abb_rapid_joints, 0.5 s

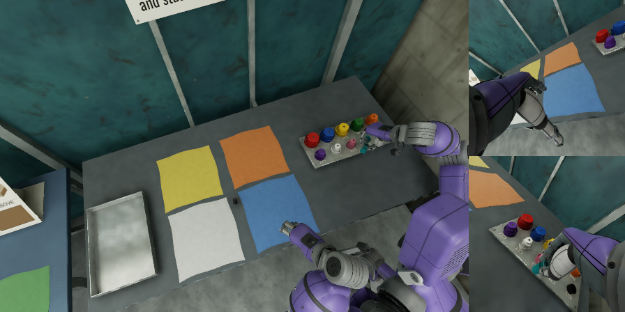R joints 152 53 -61 106 -100 108 -127, 557 -230 108, 0 1 -100, 99 -10 0, 9, tips 15 32 124, 24 55 125, 7 57 126, -10 43 55. L joints 170 58 -61 111 99 -115 54, 451 236 176, 0 0 -100, -100 0 0, 96, tips 15 12 123, 21 -106 124, 4 -106 125, -13 -107 122. Torso joints 110. Base. Camera 440 429 989, 41 -23 -88, -61 -79 -8
T_ROB_R: MoveAbsJ [151.9,52.9,-60.6,106.0,-100.1,108.4,-126.9], vmax, fine, tool0;
T_ROB_R: g_MoveTo 8.7;
T_ROB_R: Set_thumb [15.1,32.4,124.3];
T_ROB_R: Set_index [24.1,55.1,125.3];
T_ROB_R: Set_middle [6.8,57.0,126.0];
T_ROB_R: Set_ring [-9.9,43.4,55.5];
T_ROB_L: MoveAbsJ [169.6,58.2,-61.4,110.7,98.9,-115.2,54.2], vmax, fine, tool0;
T_ROB_L: g_MoveTo 96.0;
T_ROB_L: Set_thumb [15.0,12.0,123.1];
T_ROB_L: Set_index [21.1,-105.7,124.2];
T_ROB_L: Set_middle [4.0,-106.2,125.3];
T_ROB_L: Set_ring [-12.6,-106.9,121.5];
Set_torso [110.4];
Set_base [0.0,0.0,0.0];

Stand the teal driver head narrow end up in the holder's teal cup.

T_ROB_R: MoveAbsJ [149.2,58.9,-61.3,98.4,-105.6,104.9,-135.9], vmax, fine, tool0;
T_ROB_R: g_MoveTo 0.0;
T_ROB_R: Set_thumb [15.8,41.7,122.0];
T_ROB_R: Set_index [22.9,50.7,123.8];
T_ROB_R: Set_middle [5.8,48.1,122.0];
T_ROB_R: Set_ring [-9.8,43.4,55.4];
Set_base [-0.2,-0.1,0.0];
